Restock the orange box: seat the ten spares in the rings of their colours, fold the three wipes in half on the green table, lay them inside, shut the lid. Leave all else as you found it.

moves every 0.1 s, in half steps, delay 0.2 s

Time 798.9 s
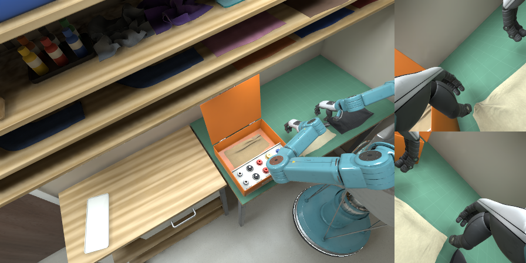C556 R640776437501600499450502587034t515523624i521572625m504572625e723719434 L596776412500600498550498413034t515478624i521428625m504429625e557718339

R500516500 L499518497
R501506498500502500500
L500500500
hold
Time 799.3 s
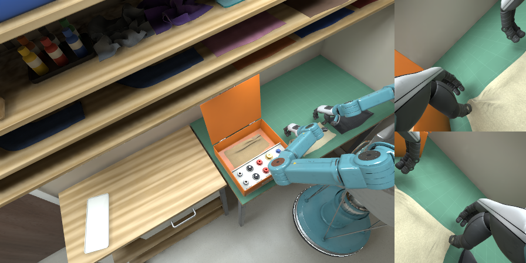C556 R640783437501600499450502587034t515523624i521572625m504572625e722722432 L596783412501600499549498413034t515478624i521428625m504429625e559721338

hold
hold
R500512500 L503512499
R501524498499500502500 L504524497499498502500
R502530496 L504530497
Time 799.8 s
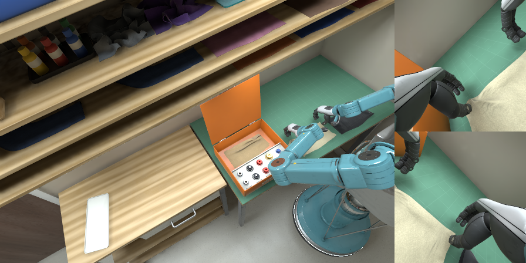C556 R640784436501600499451502587034t515523624i521572625m504572625e722722432 L597784412501600499549498413034t515478624i521428625m504429625e559721338

R502528496 L502528496
R501518498 L501518498
hold
hold
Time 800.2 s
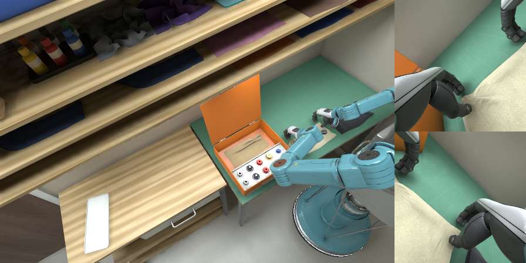C556 R640789436501600498451502587034t515523624i521572625m504572625e722724430 L597789411500600498550498413034t515478624i521428625m504429625e561723337

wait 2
R500502500
R500504500 L500504500
R500506500 L500506500
R500508500 L500508500
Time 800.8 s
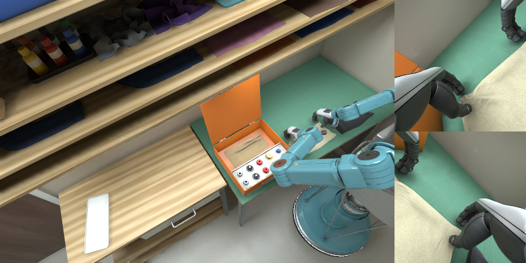C556 R640790436501600498451502587034t515523624i521572625m504572625e722724430 L597790411500600498550498413034t515478624i521428625m504429625e561723337

R500508500 L500508500
R501508498 L500508500
L501508498500500500500
hold
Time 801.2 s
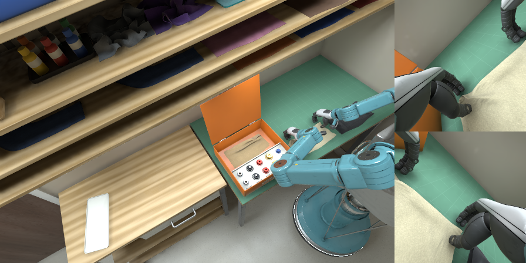C556 R640790436500600498451502587034t515522624i521572625m504572625e722724429 L597790411500600499550499413034t515478624i521429625m504429625e561724337

Rt501499500
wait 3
Rt501504500i500495500m500495500 Lt500496500i500505500m500505500
L502508496
R503508495i500495500m500495500 Lm500505500
Rt501504500i500493499m500495500 L504508493t500496500i500506500m500505500
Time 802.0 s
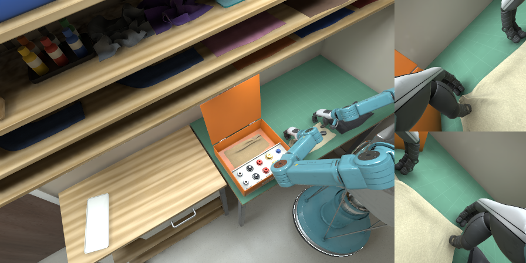C556 R640790436500600499451501587031t515523624i521571626m504568625e722724429 L597790412500600499550499413031t515477624i521429626m504432625e561724337

R505506494t501504500m500495500 Lt500496500i500507500m500505500
R505506494t501504500i500493499m500495500 L504508493t500496500i500508499m500505500
R504506495t501504500i500496500m500495500 L504508491t500496500i500510499m500505500
Ri500497500m500495500 Lt500496500i500510499m500505500
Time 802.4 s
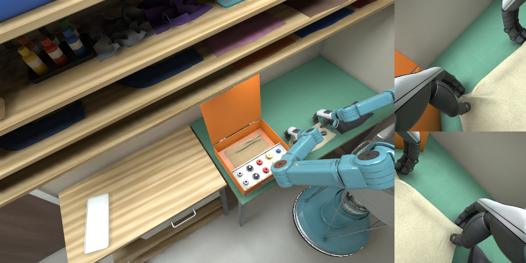C556 R640791435500600498451502587020t515528624i521564625m504562625e723725429 L597790411500600500550500413023t515473624i521430627m504438625e562724337

R504506497t500503500i500496500m500495500 L503508490t500496500i500509499m500505500
R504506497t500503500i500496500m500495500 Lt500496500i500510499m500505500
R504508497t500504500i500496500m500495500 L504510493t500496500i500510499m500506500
Rt500504500i500495500m500495500 Lt500496500i500510499m500506500
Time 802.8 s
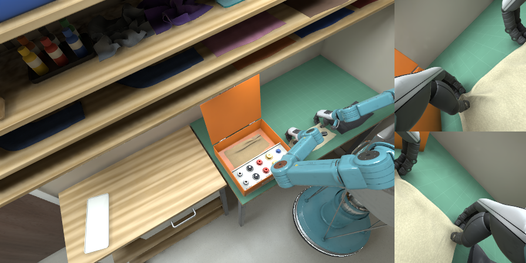C556 R640790435500600498451502587013t515531624i521561626m504556625e723725429 L598790411500600500550500413013t515468624i521436627m504444626e561724336

R504508497t500505500i500494500m500495500 L504510493t500496500i500512498m500506499
Rt501500500i500493500m500494500 Lt500496500i500513498m500506500
R502508496i500491499m500494499 Lt500495500i500512498
R502508496i500489498 Lt500495500i500511497
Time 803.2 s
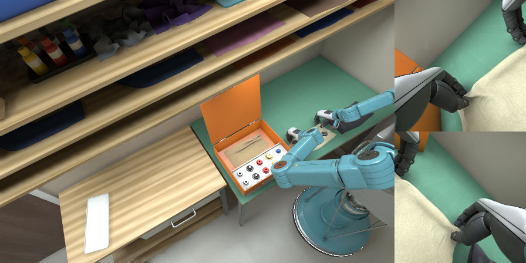C556 R640790435500600499451501587010t515531625i521560627m504552626e723725429 L598790410500600500550500413003t515464624i521442627m504450625e561724336

Ri500489497 Lt500494500m500502499
Rt500506499i499493498m500498499 Lt500494498i499506498m500504498
Rt501510497i499494497m500497498 Lt501488496i498510497m501506497
Rt501515496i499492496m500495497 Lt501484494i498513495m501507496
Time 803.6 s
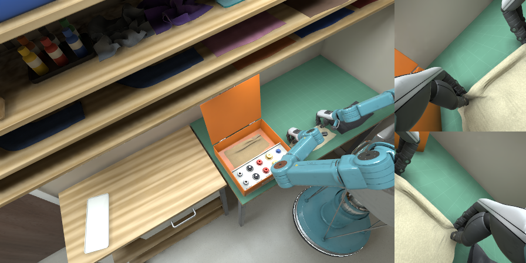C556 R641790434500600499451501587003t515531624i521550626m504548626e723725429 L598790410500600499550499413000t515462625i522449626m504451627e561724336

Ri499491496
hold
hold
hold
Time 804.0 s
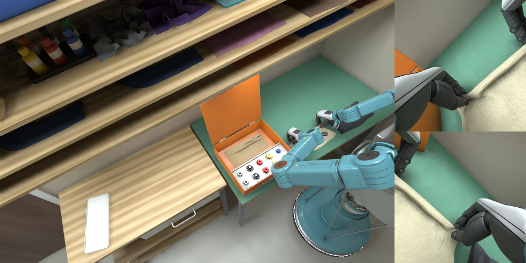C556 R641791434500600498451502587000t515533624i521550625m503547625e723725429 L598790410500600499550499413000t515462625i523450626m504451626e562724336

R502500501t502514496m501495498 L500502496
R502494501 L500496496
R502484501 L500486496498502499500
R503478499503498499500 L500478496
R504474497 L500474496
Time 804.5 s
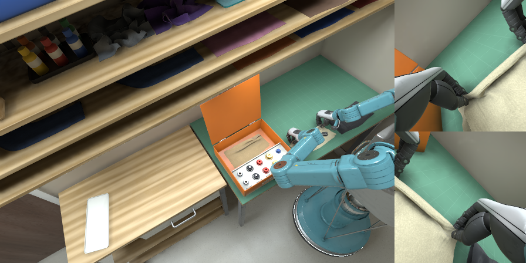C556 R641789434501600498451502587000t515534624i521550625m504548626e723725429 L598789409501600498549498413000t515462625i523451625m504451626e561724336

R504474497502500501500 L502474496
R503474495 L503474495
R504476495 L504476493502500501500
R504478495 L501478494
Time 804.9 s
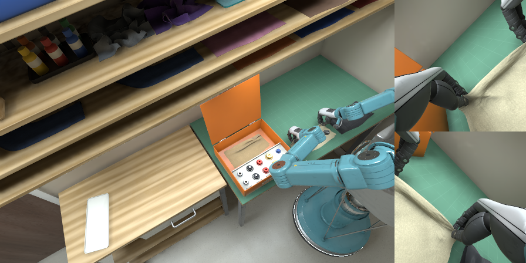C556 R641784433500600500450501587000t515534624i521550625m504548626e724724430 L598784409501600498549498413000t515462625i523451625m504451626e560723335

R503480495502500501500 L503482495
R502486496 L502486496
R502490496 L501490498
hold
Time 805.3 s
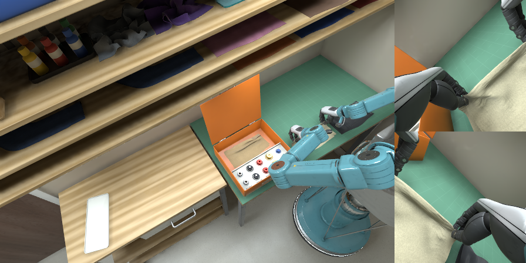C556 R642779432500600500450499587000t515534624i521549625m504548626e725723431 L599780407500600499549499413000t515462625i523451625m504451626e558721335

hold
hold
R503490495 L503490495
R507478490e501490507 L505478489502500501500
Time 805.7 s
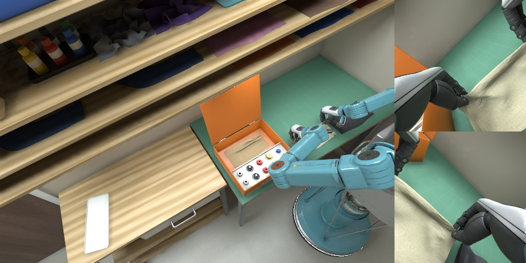C556 R642779432500600500450500587000t515534624i521549625m504548626e725723431 L599779407500600499549499413000t515462625i523451625m504451626e558721335

R509464487 L508464484e491488500
R510456485 L510456485e489486504
R508450488 L508448488e490486506
R503446495 L503446495e491486509
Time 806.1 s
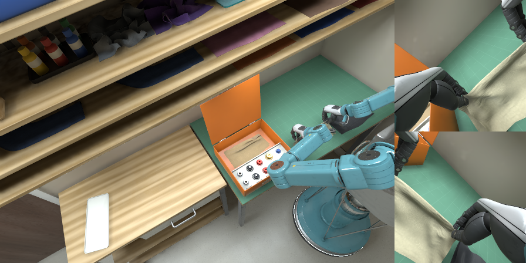C556 R644772429500600500450499587000t515534624i521549625m504548626e726720432 L600772404500600500549500413000t515462625i523451625m504451626e557719335

R499444502 L499444502e490484511
R497446505 L497446505500500500500e491482513
R496446509 L496446509e491480518
R492448512 L492448512e493480519
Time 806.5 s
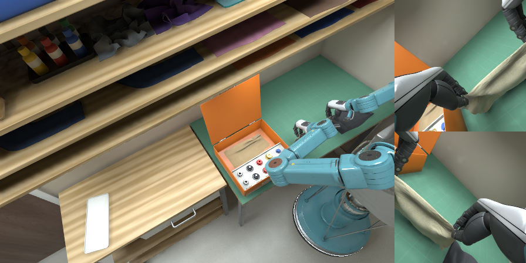C556 R644760429500600500450499587000t515534624i521549625m504548626e725717435 L601760404500600500549500413000t515462625i523451625m504451626e555716337

R489450519498500499500 L489450519e493478519
R485454526 L485452526e494476522
R483458530 L483456530
R481460533 L482458531
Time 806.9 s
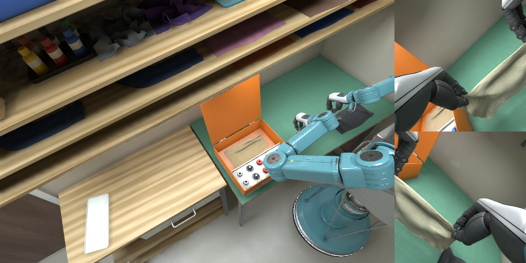C556 R642750433500600500450500587000t515534624i521549625m504548626e722713438 L598750408500600500549500413000t515462625i523451625m504451626e553711341

R481458533 L481460533
R481458533 L481460533
R482458531 L481458533
R482458531 L482458531
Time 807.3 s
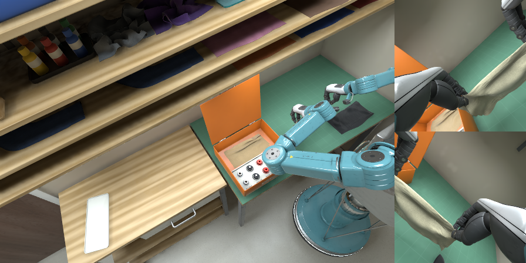C556 R638741440500600500450500587000t515534624i521549625m504548626e719708441 L595741415500600500549500413000t515462625i523451625m504451626e552707345

R484464528 L484464528
R487470522 L487468522
R489476517 L489476517
R492484512 L492484512
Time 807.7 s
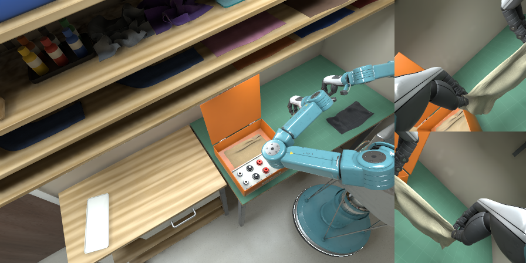C556 R635733446500600500450500587000t515534624i521549625m504548626e716704443 L591733421500600500549500413000t515462625i523451625m504451626e552703349

R496492507 L496492507
hold
L500500500
hold
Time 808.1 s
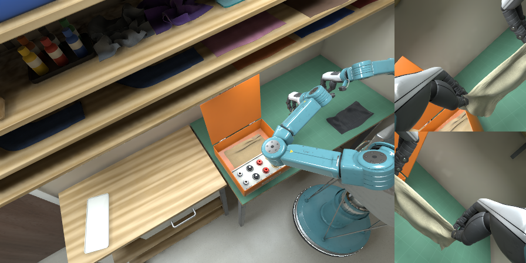C556 R634731447500600500450500587000t515534624i521549625m504548626e714703444 L590731422500600500549500413000t515462625i523451625m504451626e552702350

R500500500
L500500500
hold
hold
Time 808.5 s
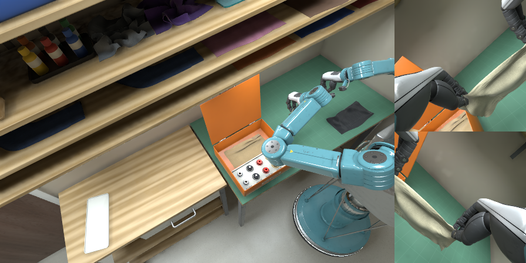C556 R634731447500600500450500587000t515534624i521549625m504548626e715703444 L590731422500600500549500413000t515462625i523451625m504451626e552702350

hold
hold
hold
hold
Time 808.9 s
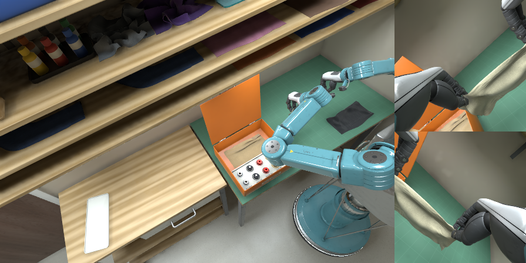C556 R634731447500600500450500587000t515534624i521549625m504548626e715703444 L590731422500600500549500413000t515462625i523451625m504451626e552702350

hold
hold
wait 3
B500503500
B500511500
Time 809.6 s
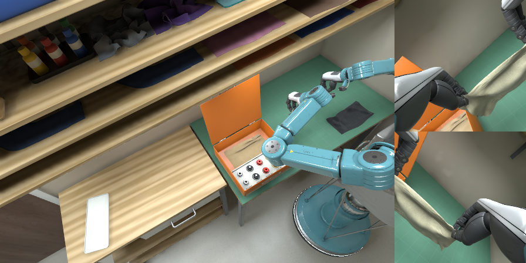C556 R634731447500600500450500587000t515534624i521549625m504548626e715703444 L590731422500600500549500413000t515462625i523451625m504451626e552702350

B500522500
B500533500
B500542500
B500550500
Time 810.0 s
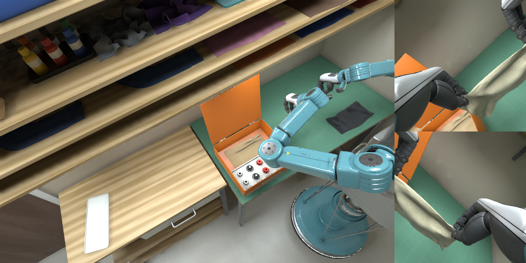C556 R626731443500600500450500587000t515534624i521549625m504548626e707703440 L583731418500600500549500413000t515462625i523451625m504451626e545702346

B500557500
B500562499
B500565499
B500566500
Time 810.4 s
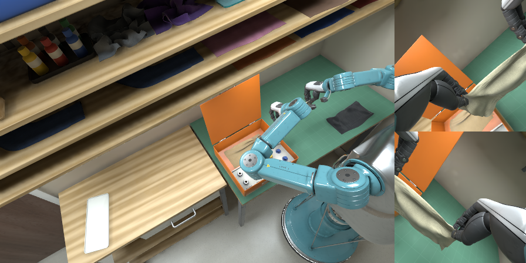C556 R605731431500600500450500587000t515534624i521549625m504548626e686703427 L562731406500600500549500413000t515462625i523451625m504451626e524702334

B500565500
B500562500
B500558500
B500552500
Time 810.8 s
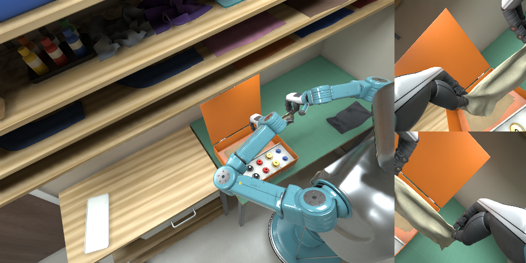C556 R580731417500600500450500587000t515534624i521549625m504548626e661703413 L536731392500600500549500413000t515462625i523451625m504451626e498702320

B500545499
B501536500
B501525500
B500515500
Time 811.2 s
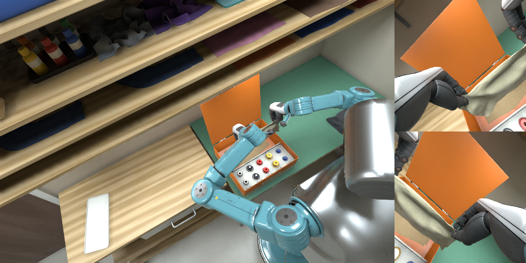C556 R563731407500600500451500587000t515534624i521549625m504548626e646703405 L520731383500600500549500413000t515462625i523451625m504451626e484702312

hold
hold
hold
hold
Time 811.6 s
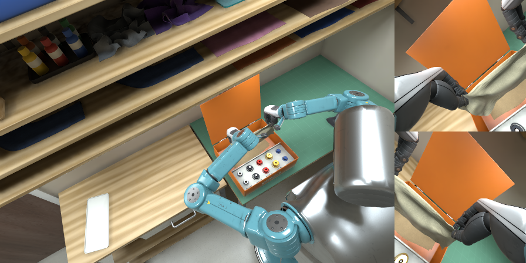C556 R559731405500600500450500587000t515534624i521549625m504548626e639703401 L515731380500600500549500413000t515462625i523451625m504451626e477702308

hold
hold
hold
hold
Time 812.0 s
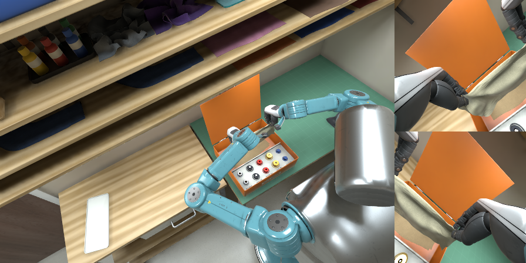C556 R559731405500600500450500587000t515534624i521549625m504548626e640703402 L515731380500600500549500413000t515462625i523451625m504451626e477702308

hold
hold
hold
hold
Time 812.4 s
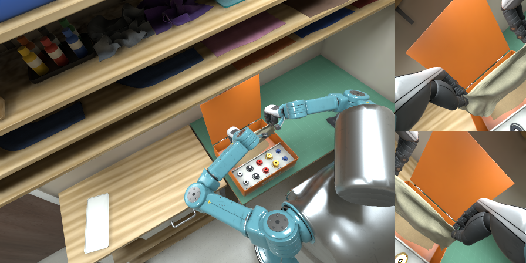C556 R559731405500600500450500587000t515534624i521549625m504548626e640703401 L515731380500600500549500413000t515462625i523451625m504451626e477702308

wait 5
R501510498 L501510498
R502520496 L501520498
R501532494 L500534496
R502542492500502500500 L501542494
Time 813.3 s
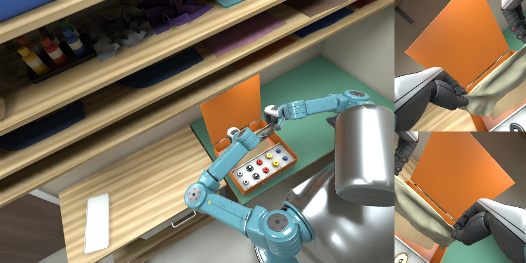C556 R559732405500600500451500587000t515534624i521549625m504548626e640703401 L516732380500600500549500413000t515462625i523451625m504451626e477702308

R504548491 L502546492
R504546491 L501546494
R504546491500502500500 L501548494
R504546493 L504548493
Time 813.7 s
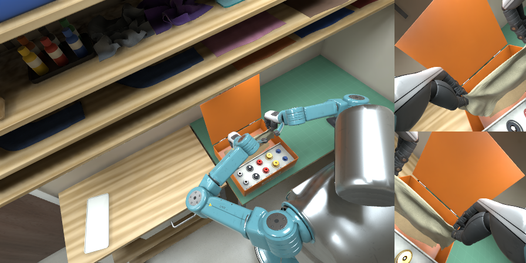C556 R560742403500600500451500587000t515534624i521549625m504548626e642708399 L516742379500600500549500413000t515462625i523451625m504451626e478707304

R504546493 L504546493
R504548491 L504546493
R504548491e509514491 L504546491e503514488
R504546491 L504544491e503512490
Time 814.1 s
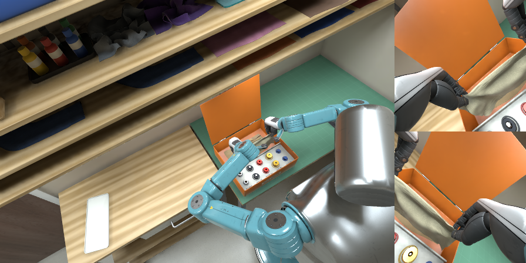C556 R560752401500600500452500588000t515534624i521549625m504548626e644713396 L516752377500600500549500413000t515462625i523451625m504451626e479712301

R504540493 L504540493
R505534494 L504534493
R504524495 L505524494
R503518495 L503518495
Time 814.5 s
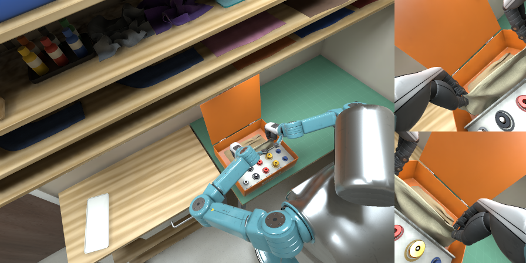C556 R561760400500600500452500588000t515534624i521549625m504548626e645715395 L517760376500600500549500413000t515462625i523451625m504451626e480714300

L501510498
R501504498
R500500500
hold
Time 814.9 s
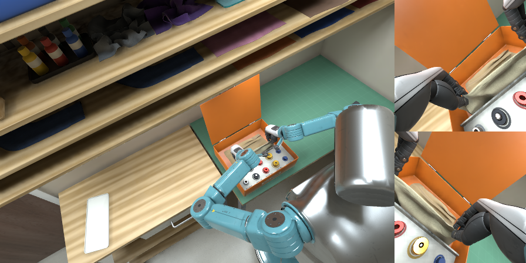C556 R562763399500600500452500588000t515534624i521549625m504548626e646717393 L518763375500600500549500413000t515462625i523451625m504451626e481715298

hold
hold
hold
hold
R499506502 L499504502
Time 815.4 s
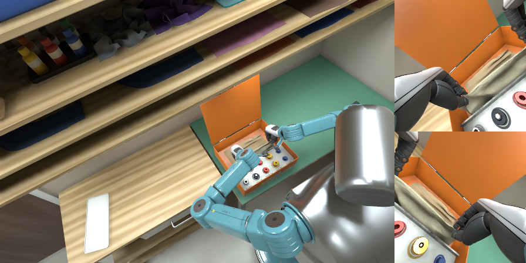C556 R562763399500600500452500588000t515534624i521549625m504548626e646717394 L518763375500600500549500413000t515462625i523451625m504451626e481715298

R497512505502500501500 L497512505502498501500
R495518511504500502500 L493518510
R492522516504500502500 L491522513504500502500
R491522518504500502500 L489522517
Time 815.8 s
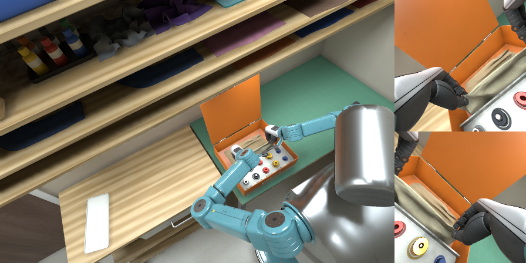C556 R561764399500600500452500588000t515534624i521549625m504548626e646717393 L517764376500600501550501413000t515462625i523451625m504451626e481716298

R489520519 L490520520504500502500
R488518521504500502500 L489518522504500502500
R488518521504500502500 L488518521504500502500
R490518520504500502500 L488518521504500502500
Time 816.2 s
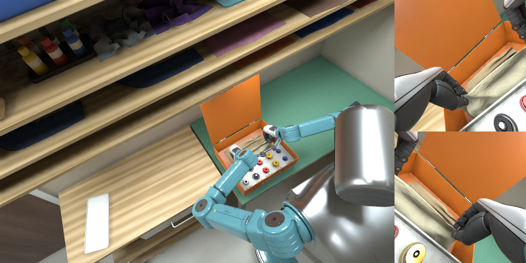C556 R559769404499600503452497588000t515534624i521550625m504548626e644719392 L515769380498600503550503413000t515462625i523451625m504451626e483718299

R490520520504500502500 L489518519504500502500
R490520520504500502500 L489520519504500502500
R489520519 L489520519504500502500
R489520519504500502500e489498499 L489522519e506500510
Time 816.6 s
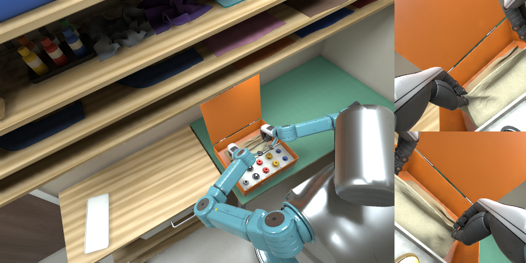C556 R557772408498600505452495588000t515534624i521550625m504548626e643719392 L513772384497600505550505413000t515462625i523451625m504451626e484718300

R490522520 L489522517504500502500e506500510
R490522520503500504500 L491520518
R489522517 L491522518504500502500
R489522517502500501500 L489522517
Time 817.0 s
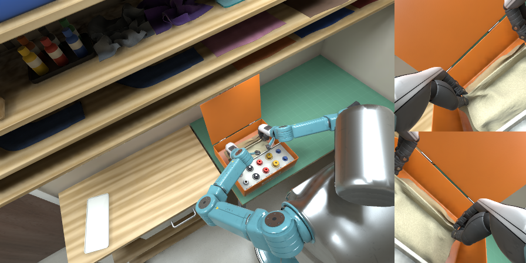C556 R555777412497600507452492588000t515534624i521550625m504548626e641720391 L511777388496600507549508413000t515462625i523451625m504451626e485719302

R491522518502500501500 L490522515
R493520514502500501500 L491520513502500501500
R495518511502500501500 L492518512
R496514509 L495514511
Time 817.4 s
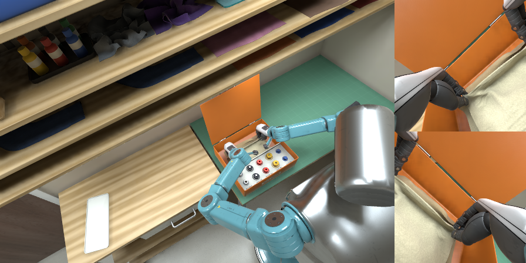C556 R552782416496600508452491587000t515534624i521550625m504548626e638721390 L508782392495600508549510414000t515462625i523451625m504451626e488720304

R496510507502500501500 L496508507
L498504504
hold
hold
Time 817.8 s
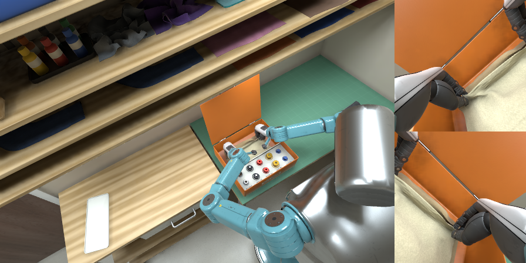C556 R551785418495599509452490587000t515534624i521550625m504548626e637722389 L507785393495599509549510414000t515462625i523451625m504451626e489721304

hold
R497504505502500501500 L497502505504500502500
R494506508 L494504508
R495504506502502501500 L496504507503500504500
hold
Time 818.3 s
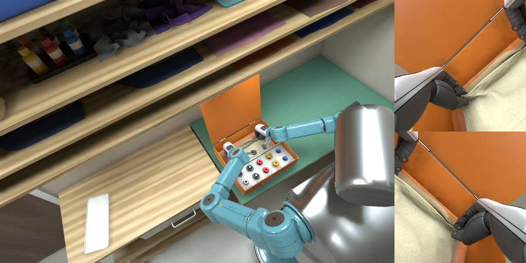C556 R551785418495599510452489587000t515534624i521550625m504548626e637722389 L507785394495599510549511414000t515462625i523451625m504451626e489721304

hold
hold
hold
R502500501500498500500 L500500500499502497500t502485495i497510496
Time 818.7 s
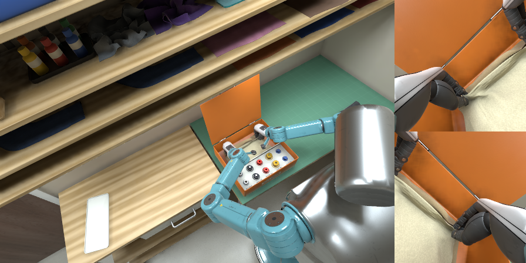C556 R550785419494599511453488587000t515534624i521550625m504548626e636722389 L507785395493599511549513414000t515462625i523451625m504451626e490722305

Rt501509497i500497498m501500498 Lt501490496i498504498m500502498
Rt500501499i500507500m500510499 L497498501t501501498i499491501m500492499
Rt500495501i500514501m500516501 Lt501508499i500487500m500485499
Rt500493501i500514501m500515500 Lt501509500i500483501m500486500
Rm500509500 Li500486500m500491500
